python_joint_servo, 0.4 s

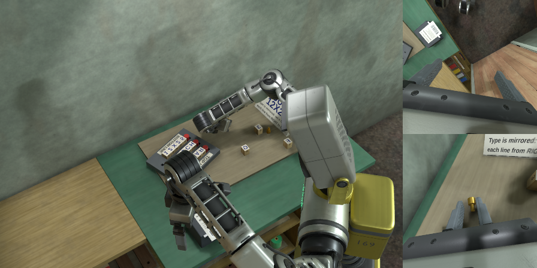R joints 91 52 -122 79 -117 97 140, 433 -509 30, -24 -72 -65, -95 32 0, 26. L joints -22 144 55 82 139 -110 37, 372 233 448, 0 0 -100, 0 100 0, 110. Torso joints 383. Base. Camera 160 836 1453, 18 -65 -74, -97 -23 -4
right.servo_j([1.583, 0.904, -2.122, 1.372, -2.036, 1.694, 2.451])
right.gripper.move(0.026)
left.servo_j([-0.377, 2.511, 0.959, 1.430, 2.428, -1.918, 0.654])
left.gripper.move(0.110)
torso.move(0.383)
base.move(0.000, 0.000, 0.000)

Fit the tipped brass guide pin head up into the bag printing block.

right.servo_j([1.634, 1.178, -1.950, 1.416, -1.789, 1.453, 2.176])
